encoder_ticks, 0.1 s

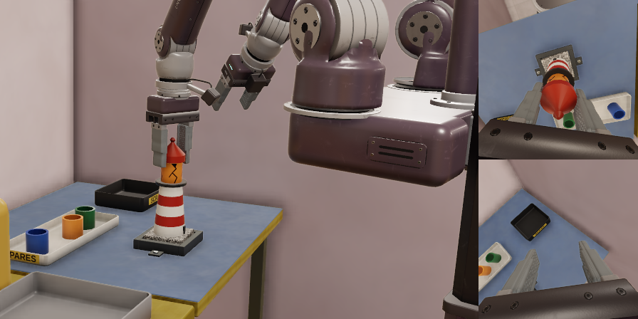R joints -8 2 52 102 60 -23 147, 488 -208 268, 59 -26 -76, -40 -92 0, 65. L joints -24 41 29 72 0 38 14, 483 -1 176, 1 0 -100, 18 98 0, 50. Torso joints 844. Base. Camera -335 1033 467, 53 -82 -21, -84 -55 5
1960,2066,2643,3208,2734,1787,3718,65,1772,2511,2374,2870,2045,2479,2211,50,844,0,0,2048

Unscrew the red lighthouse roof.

1960,2065,2643,3208,2733,1787,3718,65,1772,2507,2376,2874,2047,2475,2522,40,844,0,0,2048
